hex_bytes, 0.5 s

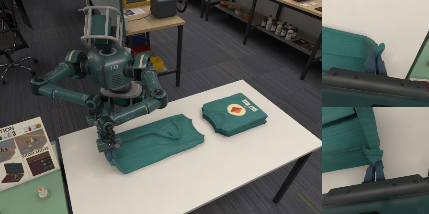R -344 976 904, 3 100 -7, -90 0 -43, 5. L -254 963 717, 0 99 -15, -90 -7 -42, 6. Base. Camera 1084, 0 66 75, 100 1 0

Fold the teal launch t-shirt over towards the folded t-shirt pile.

7FC7DB7CE800800800F598097D97D2800800800F4E800800800
